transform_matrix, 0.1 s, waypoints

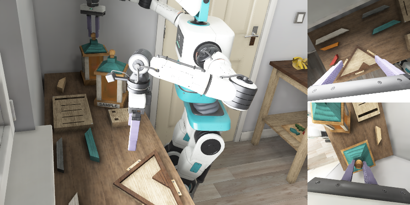R 583 -384 284, 0 0 -100, 97 -22 0, 30. L 346 499 235, 6 0 -100, 2 -100 0, 128. Base. Camera 357 1299 816, -8 -87 -49, -100 5 8
right matrix: 0.224 0.974 -0.001 0.583 0.974 -0.224 0.001 -0.384 0.000 -0.002 -1.000 0.284; gripper: 0.030
left matrix: 0.998 0.021 0.057 0.346 0.021 -1.000 0.002 0.499 0.057 0.000 -0.998 0.235; gripper: 0.128
base: 0.000 0.000 0.000

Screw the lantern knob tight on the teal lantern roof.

right matrix: 0.887 0.463 0.000 0.584 0.463 -0.887 0.002 -0.384 0.000 -0.002 -1.000 0.285; gripper: 0.000
left matrix: 0.998 0.019 0.058 0.347 0.019 -1.000 0.002 0.499 0.058 0.000 -0.998 0.235
base: 0.000 0.000 -0.001
